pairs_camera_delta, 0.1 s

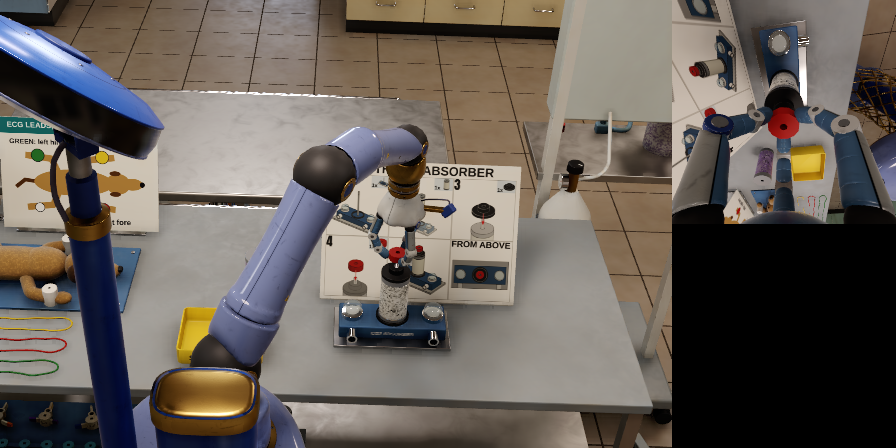R 121 58 1940, -4 81 59, -61 45 -65, 29, tips 0 -23 146, 19 11 146, -19 11 146. Base. Camera 1391, 3 -81 -59

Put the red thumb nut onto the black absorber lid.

position x=+0 y=+4 z=+3 rotation rx=+0.1 ry=+0.0 rz=+0.0 grip=-15 thumb thumb_x=+0 thumb_y=+17 thumb_z=-8 index index_x=-22 index_y=-13 index_z=-13 middle middle_x=+21 middle_y=-12 middle_z=-12 | base forward=+0 left=+0 turn_left=+0.0
